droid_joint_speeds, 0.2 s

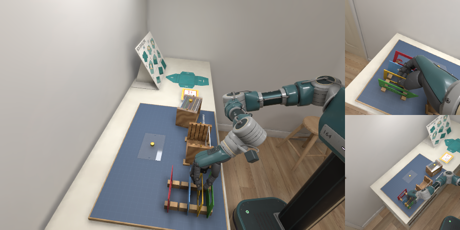R joints 68 19 -66 100 33 -88 89, 596 81 107, 11 32 -94, 97 -24 3, 4, tips 15 37 125, 23 55 126, 6 56 126, -10 40 66, -21 39 59. Torso joints 621. Base. Camera 772 401 642, -15 -78 -61, -99 13 6

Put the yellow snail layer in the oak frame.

[0.00, 0.00, 0.00, 0.00, 0.00, 0.00, 0.00, 1.00, 0.000, 0.019, 0.000, 0.001, -0.019, 0.001, 0.001, -0.020, 0.001, 0.000, 0.000, 0.000, 0.000, 0.000, 0.000, 0.000, 0.000, 0.000, 0.00]
